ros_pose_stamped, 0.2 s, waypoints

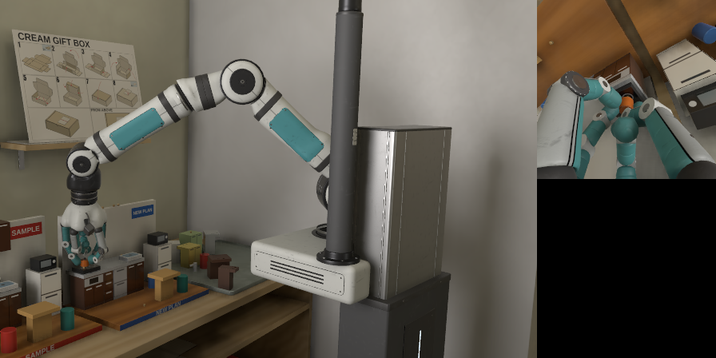R 522 424 139, 16 -8 -98, 97 22 14, 23, tips 0 -23 133, -13 4 121, 9 13 150, 12 -17 93, -15 -6 150. Base. Camera -687 1110 534, 66 -74 -14, -74 -67 3
pose: {position: {x: 0.5221, y: 0.4241, z: 0.1388}, orientation: {x: 0.626, y: 0.775, z: 0.017, w: 0.087}}
gripper: {position: 0.0235}
thumb: {thumb_x: 0.0000, thumb_y: -0.0228, thumb_z: 0.1329}
index: {index_x: -0.0132, index_y: 0.0043, index_z: 0.1209}
middle: {middle_x: 0.0094, middle_y: 0.0127, middle_z: 0.1502}
ring: {ring_x: 0.0119, ring_y: -0.0169, ring_z: 0.0925}
little: {little_x: -0.0150, little_y: -0.0057, little_z: 0.1505}
base: {forward: 0.0000, left: 0.0000, turn_left: 0.000}

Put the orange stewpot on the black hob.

pose: {position: {x: 0.5219, y: 0.4243, z: 0.1335}, orientation: {x: 0.626, y: 0.775, z: 0.017, w: 0.087}}
gripper: {position: 0.0086}
thumb: {thumb_x: 0.0000, thumb_y: -0.0228, thumb_z: 0.1330}
index: {index_x: -0.0150, index_y: 0.0050, index_z: 0.1192}
middle: {middle_x: 0.0038, middle_y: 0.0078, middle_z: 0.1472}
ring: {ring_x: 0.0119, ring_y: -0.0167, ring_z: 0.0933}
little: {little_x: -0.0083, little_y: -0.0018, little_z: 0.1473}
base: {forward: 0.0001, left: 0.0000, turn_left: 0.000}
